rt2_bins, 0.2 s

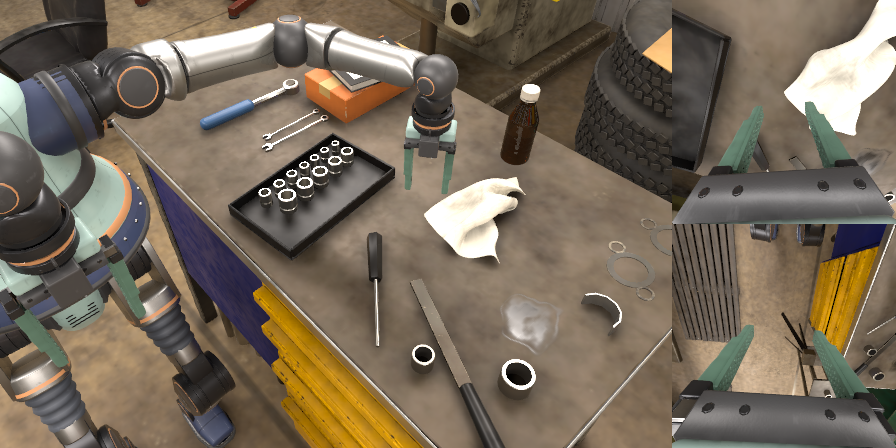R 411 6 1137, 0 0 -100, 0 100 0, 80. L 357 603 933, 1 1 -100, 81 59 1, 56. Camera 843 4 1651, -53 42 -73, 65 76 -4

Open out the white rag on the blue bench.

0 128 128 128 128 128 128 0 130 129 120 128 128 126 76
